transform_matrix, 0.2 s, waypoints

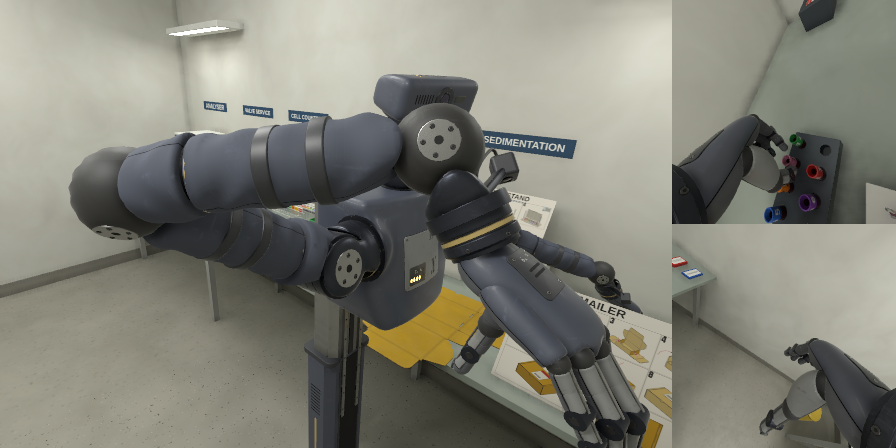R 423 -330 533, 0 0 -100, 100 0 0, 96, tips 15 -12 123, 21 106 124, 4 106 125, -13 107 122, -28 104 102. L 435 732 54, 0 0 -100, -76 -65 0, 14, tips 15 -27 124, 15 -68 126, 6 -44 74, -10 -40 66, -22 -39 60. Base. Camera 473 -617 777, -65 67 -36, 71 70 2
right matrix: 0.000 1.000 0.000 0.423 1.000 0.000 0.000 -0.330 0.000 0.000 -1.000 0.533; gripper: 0.096; thumb: 0.015 -0.012 0.123; index: 0.021 0.106 0.124; middle: 0.004 0.106 0.125; ring: -0.013 0.107 0.122; little: -0.028 0.104 0.102
left matrix: 0.654 -0.756 0.001 0.435 -0.756 -0.654 -0.002 0.732 0.002 0.000 -1.000 0.054; gripper: 0.014; thumb: 0.015 -0.027 0.124; index: 0.015 -0.068 0.126; middle: 0.006 -0.044 0.074; ring: -0.010 -0.040 0.066; little: -0.022 -0.039 0.060
base: 0.000 0.000 0.000

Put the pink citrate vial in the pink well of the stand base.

right matrix: 0.000 1.000 0.000 0.423 1.000 0.000 -0.001 -0.329 -0.001 0.000 -1.000 0.533
left matrix: 0.655 -0.756 0.001 0.435 -0.756 -0.655 -0.001 0.732 0.002 0.000 -1.000 0.046; gripper: 0.013; thumb: 0.015 -0.026 0.124; index: 0.015 -0.067 0.126; ring: -0.010 -0.040 0.065; little: -0.021 -0.039 0.060
base: 0.001 0.000 0.000
